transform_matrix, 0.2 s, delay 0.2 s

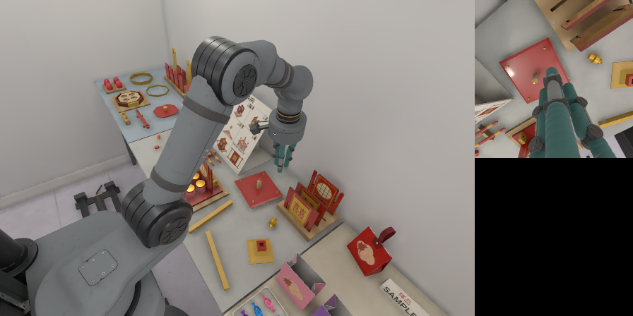R 631 92 947, 11 0 -99, 11 -99 1, 22. Base. Camera 165 -252 1505, 45 56 -70, 80 -59 5
matrix: 0.988 0.107 0.114 0.631 0.107 -0.994 0.000 0.092 0.113 0.013 -0.993 0.947; gripper: 0.022
base: 0.000 0.000 0.000

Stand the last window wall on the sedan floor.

matrix: 0.926 0.340 0.164 0.699 0.345 -0.939 -0.001 0.014 0.153 0.058 -0.987 0.943
